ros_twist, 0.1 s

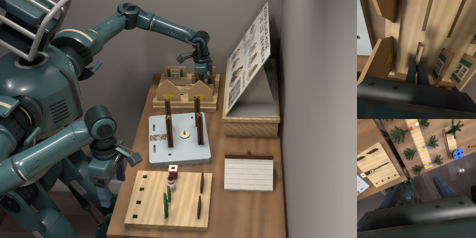R 423 -322 329, 0 0 -100, 0 -100 0, 84. L 391 559 67, -1 0 -100, -19 98 0, 5. Base. Camera 902 -1099 1202, -28 75 -60, 95 31 -6

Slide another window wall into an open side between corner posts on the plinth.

right_twist: {linear: {x: 0.000, y: 0.000, z: 0.000}, angular: {x: 0.00, y: 0.00, z: 0.00}}
right_gripper: {position: 0.084}
left_twist: {linear: {x: 0.001, y: 0.000, z: 0.071}, angular: {x: 0.00, y: 0.00, z: 0.00}}
left_gripper: {position: 0.000}
cmd_vel: {linear: {x: 0.000, y: 0.000}, angular: {z: 0.00}}
